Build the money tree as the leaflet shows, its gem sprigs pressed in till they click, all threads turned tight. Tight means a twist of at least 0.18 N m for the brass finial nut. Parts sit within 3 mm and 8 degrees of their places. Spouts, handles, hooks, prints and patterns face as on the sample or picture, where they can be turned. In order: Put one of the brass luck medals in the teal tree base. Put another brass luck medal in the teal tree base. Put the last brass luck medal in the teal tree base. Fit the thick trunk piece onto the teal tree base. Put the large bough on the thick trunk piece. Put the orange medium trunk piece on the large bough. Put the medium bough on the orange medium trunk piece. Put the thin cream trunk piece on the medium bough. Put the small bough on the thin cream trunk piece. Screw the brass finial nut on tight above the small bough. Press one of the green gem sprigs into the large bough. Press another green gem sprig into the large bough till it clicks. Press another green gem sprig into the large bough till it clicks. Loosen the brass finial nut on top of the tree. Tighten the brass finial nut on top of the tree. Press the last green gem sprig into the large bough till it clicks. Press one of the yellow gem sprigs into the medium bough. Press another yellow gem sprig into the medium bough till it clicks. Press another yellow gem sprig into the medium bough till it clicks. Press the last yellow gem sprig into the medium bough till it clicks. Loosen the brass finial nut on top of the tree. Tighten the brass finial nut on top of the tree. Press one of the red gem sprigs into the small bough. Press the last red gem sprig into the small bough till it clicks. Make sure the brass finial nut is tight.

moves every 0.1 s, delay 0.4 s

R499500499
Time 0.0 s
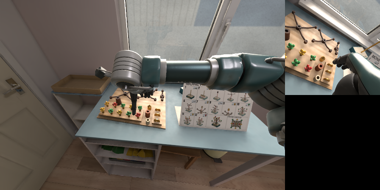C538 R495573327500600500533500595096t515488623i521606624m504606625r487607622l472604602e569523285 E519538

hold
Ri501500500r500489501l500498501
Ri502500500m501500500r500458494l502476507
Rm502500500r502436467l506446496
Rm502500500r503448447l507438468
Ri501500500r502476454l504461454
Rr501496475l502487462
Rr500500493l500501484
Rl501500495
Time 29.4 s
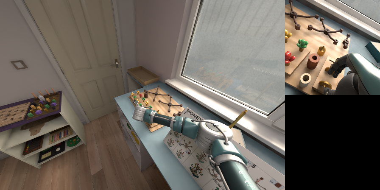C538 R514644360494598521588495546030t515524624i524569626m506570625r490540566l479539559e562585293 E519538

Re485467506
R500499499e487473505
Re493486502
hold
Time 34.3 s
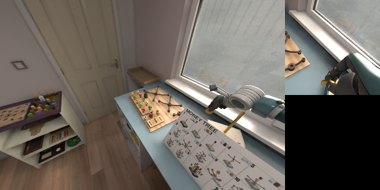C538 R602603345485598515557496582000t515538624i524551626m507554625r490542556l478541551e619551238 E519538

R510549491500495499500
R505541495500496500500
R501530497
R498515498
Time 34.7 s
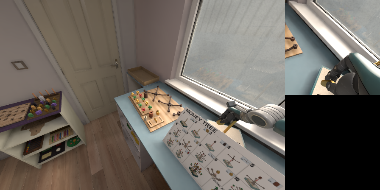C538 R616618336483598514550496586000t515538624i524551626m507554625r490542556l478541551e621557226 E519538

hold
hold
hold
hold
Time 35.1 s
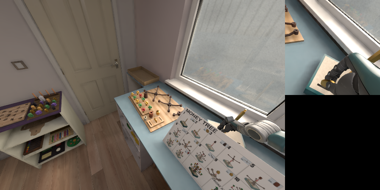C538 R620636333482598512545497589000t515538624i524551626m507554625r490543556l478541551e621563226 E519538

hold
R498500500502504499500
R498501500503508499500
R498502500503510500500
R498502500502509500500
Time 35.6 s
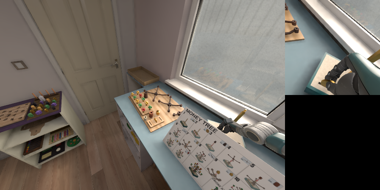C538 R620637333483598512546497589000t515538624i524551626m507554625r490543556l478541551e621563226 E519538

R499502500501506499500
R498505499e500498502
R498506499500500500500e500498502
R499506499
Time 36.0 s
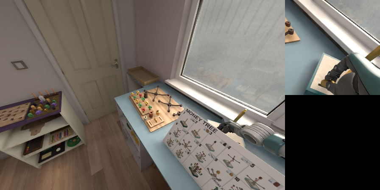C538 R620638333485597517554494584000t515538624i524551626m507554625r490543556l478541551e621565226 E519538

R499507499
R498507499
R498505499
hold
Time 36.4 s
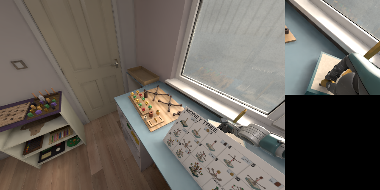C538 R620639334486597519558493581000t515538624i524551626m507554625r490543556l478541551e621564227 E519538

hold
hold
Rt502509497i498494498m499495498
Rt500499500i500499500m500499500
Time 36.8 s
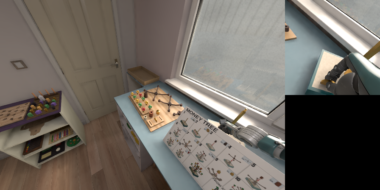C538 R620642333486597519558493581000t515539624i524551626m507554625r490543556l478541551e621565228 E519538

Ri500501500m500501500
Rt500499500i500502500m500502500
Rt501499499i501506501m500503499
Rt501499500i500505501m500503500
Rt501492500i500515500m500508500r500499504l500499503
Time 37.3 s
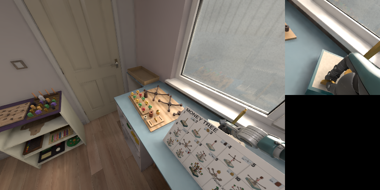C538 R620642333486597519558493581000t515538624i524551626m507554625r490543556l478541551e621565228 E519538

Rt500487500i500520499m500513500
Rt500489500i500516499m500511500r500498507l501498506
Rt500495500i500508499r500500504l500499504
Rr500501503l500500502
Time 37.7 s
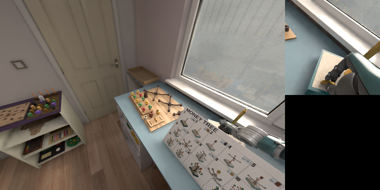C538 R620642333486597519558493581004t515535624i524551626m507556625r490543556l478541551e621565228 E519538

Rt500501500r500500502l500500502
R498493500
R498483500
R497470502500502500500r500499501l501500502
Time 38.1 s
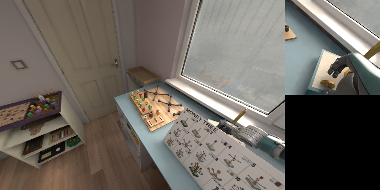C538 R620642334486597519558493581030t515523624i524569626m507568625r490541561l478540555e621565228 E519538

R495458505499503499500r500499501
R491453512498504499500
R485455521498504499500r500500501e496483521
R480463531498505498500r500500501
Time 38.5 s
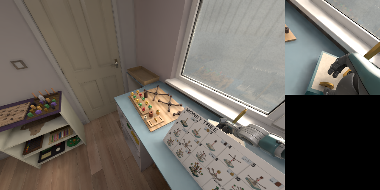C538 R620639334486597519558493581030t515524624i524569625m507569625r490541564l478539558e621564227 E519538

R476474538498505498500
R472487542498505499500
R471497544498505498500
R470504544498506498500e474499553
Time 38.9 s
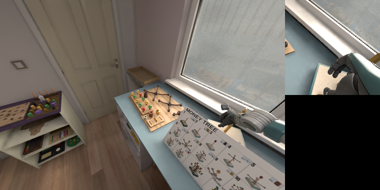C538 R617620339488598518563494578030t515524624i524569625m507569625r490540565l479539560e621558231 E519538

R469507542498506498500e470502552
R466509539498505498500e467505548
R462511535498505498500e463507547
R458511530499506498500e462507541
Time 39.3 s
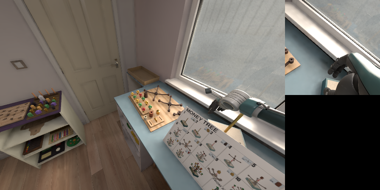C538 R606614357491599515568495573030t515524624i524569625m507569625r490540566l479539560e614555251 E519538

R453511523499506498500e462510536
R450512514498506498500e463509530
R448512506498505498500e465507526
R448511498498505498500e469507521
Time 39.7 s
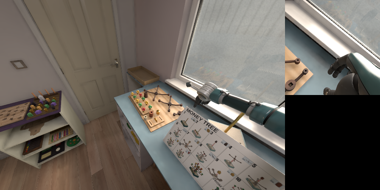C538 R592618374494599511574497567030t515524624i524569625m507569625r490540566l479539560e600556272 E519538

R448511491498506499500e472506517
R449511486498505499500e474504515
R450510483498505498500
R450511481498505498500
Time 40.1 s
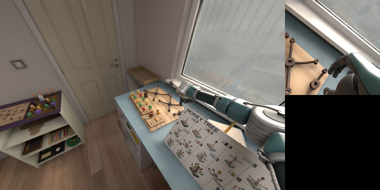C538 R572623381498600509579497561030t515524624i524569625m507569625r490540566l479539560e585559285 E519538

R450513481498505499500
R452517482498505499500
R455522483498504499500
R465524486499503499500
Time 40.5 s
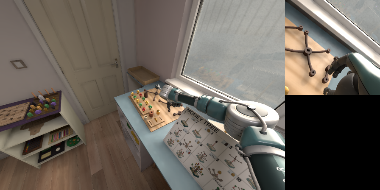C538 R553628377500600506584497555030t515524624i524569625m507569625r490540566l479539560e574560292 E519538

R479523492499502499500e483526501
R491517496e492524498
R498509497
hold
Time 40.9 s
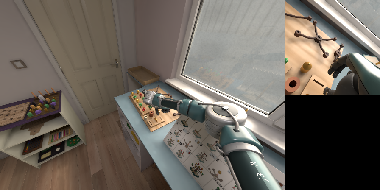C538 R530636368502600503588497548030t515524624i524569625m507569625r490540566l479539560e562566296 E519538

hold
hold
R499503500t500504500i500495500m499496500
R499507500500501500500e496511499
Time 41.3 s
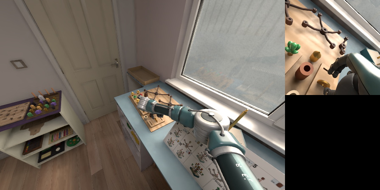C538 R525643366503600502589496546030t515524624i524569625m507569625r490540566l479539560e558574296 E519538

R499510499t500504500i500495500m500496500e498514497
R499510499t500503500i500495500m500496500e498513497
R499508499t500503500i500495500m500496500e497511498
R499506499t500503500i500495500m500496500e498509498
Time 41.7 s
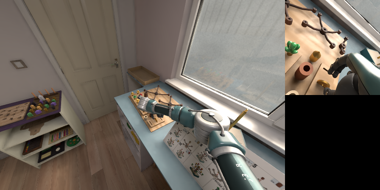C538 R525644366503600502589496546029t515525624i524569625m507569625r490540566l479539560e557575296 E519538

R499504499t500503500i500495500m500496500e498509498
R500502499t499503500i500495500m500496500e499508498
Rt499504500i500494500m500496500
Rt500504500i500494500m500496500
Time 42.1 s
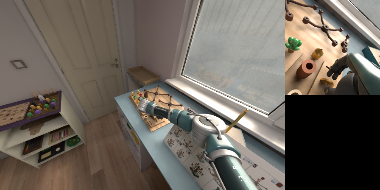C538 R525648366503600502589497545019t515529624i524563626m506564625r490540566l479539560e557580295 E519538

Rt500504500i500494499m500496500
Rt500504500i500496499m500495500
Rt500504500i499499499m500495500
Rt500501500i499499500m501500500
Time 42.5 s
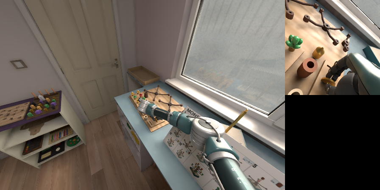C538 R525650366503600502589496545009t515533624i524556626m506558625r490540566l479539560e557583295 E519538

R498498499t501507498i498495499m500499499r500500499l500500499
R499490499t502514495i498491497m499495497r500500497l500500497e501500500
R499480499t502519492i497488495m499492495
R501467499500498501500r500500497
